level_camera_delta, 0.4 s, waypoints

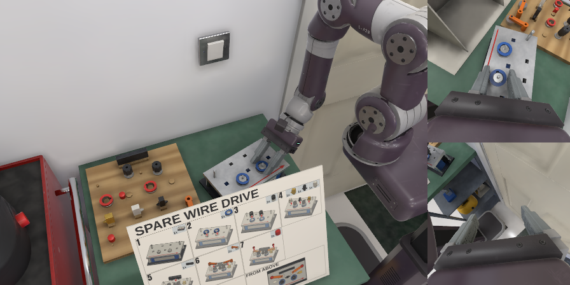R 680 696 861, -66 74 9, 23 9 97, 94. L 135 800 576, -51 73 -45, -66 1 75, 40. Base. Camera 884, 0 77 63, 100 0 0

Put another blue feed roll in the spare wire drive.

R500500500 L500496500500500500510 B500500500
